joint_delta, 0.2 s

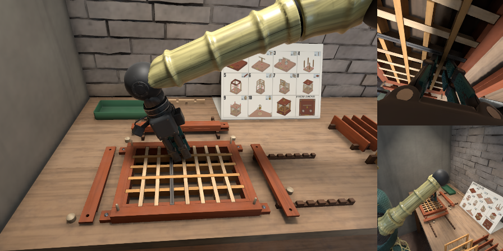R joints 124 9 60 101 -60 -86 -6, 637 63 45, -5 -38 -93, 99 -13 0, 22. Torso joints 409. Camera 190 154 450, 80 -20 -57, -21 -98 4

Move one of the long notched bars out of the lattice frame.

R500500500499500500500478
